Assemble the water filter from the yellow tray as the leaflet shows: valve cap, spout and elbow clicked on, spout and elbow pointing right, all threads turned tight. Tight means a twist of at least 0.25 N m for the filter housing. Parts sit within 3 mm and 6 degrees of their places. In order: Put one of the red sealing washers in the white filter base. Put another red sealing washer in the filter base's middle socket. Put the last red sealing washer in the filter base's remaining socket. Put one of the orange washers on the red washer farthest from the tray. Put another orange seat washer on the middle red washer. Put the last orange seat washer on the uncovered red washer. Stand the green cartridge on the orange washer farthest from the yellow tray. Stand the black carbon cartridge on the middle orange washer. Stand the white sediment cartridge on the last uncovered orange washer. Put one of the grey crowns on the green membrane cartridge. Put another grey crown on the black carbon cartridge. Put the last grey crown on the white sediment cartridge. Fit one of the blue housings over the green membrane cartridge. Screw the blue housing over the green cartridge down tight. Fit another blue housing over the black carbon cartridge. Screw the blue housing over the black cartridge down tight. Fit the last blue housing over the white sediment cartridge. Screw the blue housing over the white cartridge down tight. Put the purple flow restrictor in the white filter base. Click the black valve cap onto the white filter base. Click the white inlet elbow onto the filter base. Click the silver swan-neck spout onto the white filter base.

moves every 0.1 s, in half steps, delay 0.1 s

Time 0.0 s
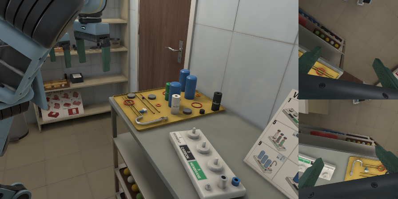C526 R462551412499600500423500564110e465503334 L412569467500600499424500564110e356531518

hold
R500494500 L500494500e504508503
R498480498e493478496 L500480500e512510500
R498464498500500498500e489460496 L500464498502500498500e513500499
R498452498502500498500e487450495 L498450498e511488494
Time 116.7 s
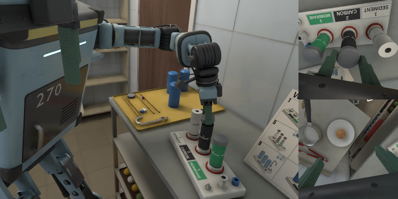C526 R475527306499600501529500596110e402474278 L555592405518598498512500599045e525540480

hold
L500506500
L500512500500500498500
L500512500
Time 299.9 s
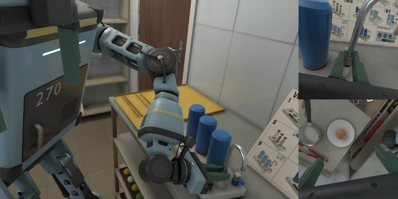C526 R475528306499600501529500596110e402474278 L562613365594527522523499403017e516551414

L498496500500500502500
hold
hold
L498500500
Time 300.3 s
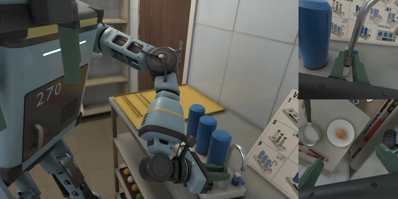C526 R475527306499600501529500596110e402474278 L562613365593528522523500403017e516550414

L498502500500500500510
hold
hold
hold
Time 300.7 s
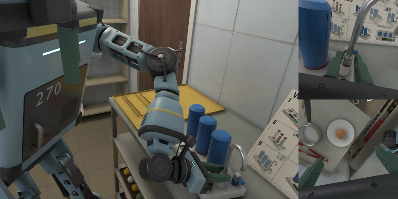C526 R475527306499600501529500596110e402474278 L561613365593528522523500403027e516551414

hold
hold
L484494497499500504514
L469488493498500508500
L463480492498500512500
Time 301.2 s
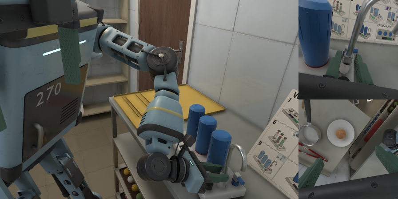C526 R475527306499600501529500596110e402474278 L559612364593530522523500403035e516550414

L461476492497500516500
L457470491495500522500
L453468490495500525500
L463472492494498521500e509470508
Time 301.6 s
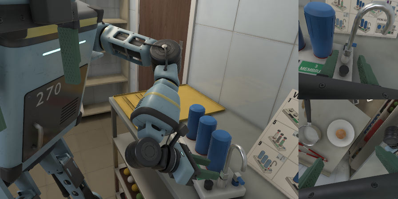C526 R475527306499600501529500596110e402474278 L550606362588543520522500403041e518545416

L473480492497498516500e504470501
L485490495498500508500e501480496
hold
hold
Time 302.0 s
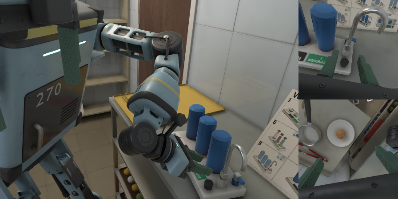C526 R475528306499600501529500596110e402474278 L545603361583552519523499403041e519539416

hold
hold
hold
hold
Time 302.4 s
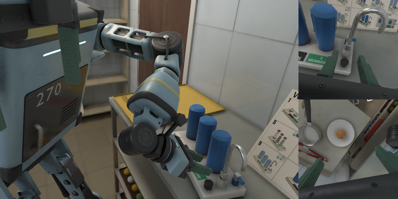C526 R475527306499600501529500596110e402474278 L545603361583552519523499403041e519539416

hold
hold
hold
hold
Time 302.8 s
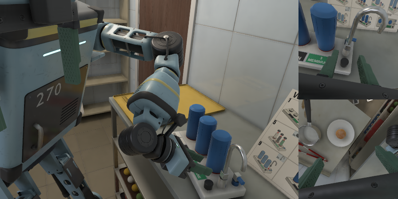C526 R475527306499600501529500596110e402474278 L545603361583552519523499403041e519539416

done
